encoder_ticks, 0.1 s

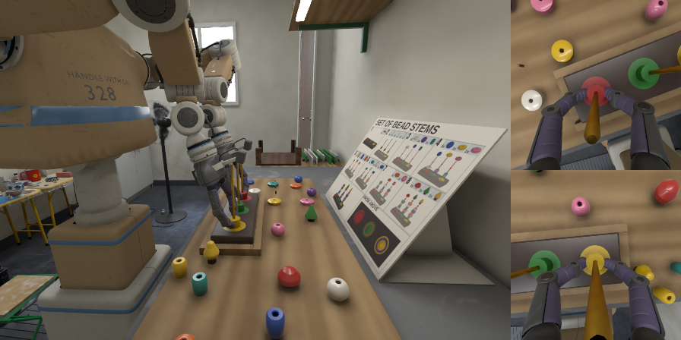R joints 102 -4 -122 108 -65 -19 -62, 379 -95 61, 36 -5 -93, -13 -99 0, 21, tips 0 -20 146, 0 17 146. L joints 102 2 -124 111 -53 -22 -94, 381 77 62, 34 -12 -93, -32 -95 0, 21, tips 0 19 146, 0 -18 146. Torso joints 512. Base. Camera 465 -577 300, -6 97 -25, 100 6 -2
3204,2005,657,3275,1306,1837,1342,21,0,-20,146,0,17,146,3214,2075,637,3309,1441,1802,974,21,0,19,146,0,-18,146,512,0,0,2048

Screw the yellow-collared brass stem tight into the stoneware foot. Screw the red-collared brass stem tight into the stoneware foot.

3202,1998,660,3265,1293,1846,1370,6,0,1,137,0,-11,132,3216,2086,633,3313,1457,1802,935,6,0,-1,137,0,10,133,512,0,0,2048
